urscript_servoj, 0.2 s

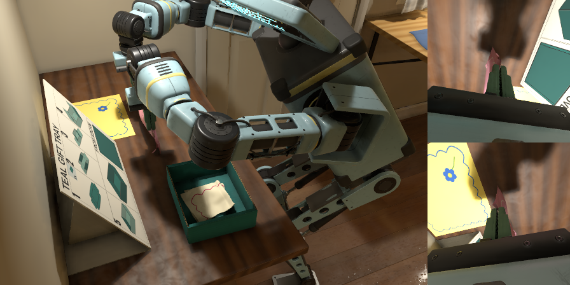R joints 136 21 -87 74 97 -99 -50, 608 -117 118, 0 0 -100, -97 -25 0, 2. L joints 135 22 -85 87 98 -99 -10, 556 87 117, 1 1 -100, 97 24 1, 2. Torso joints 262. Base. Camera 473 998 823, -8 -76 -65, -100 9 2
servoj([2.3665, 0.3660, -1.5114, 1.2912, 1.6865, -1.7290, -0.8796]) # right
rq_move(251) # right
servoj([2.3562, 0.3851, -1.4758, 1.5130, 1.7039, -1.7360, -0.1786]) # left
rq_move(251) # left
set_torso([0.262])
set_base([0.000, 0.000, 0.0000])

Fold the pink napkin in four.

rq_move(255) # right
rq_move(250) # left
set_base([0.000, 0.000, 0.0001])
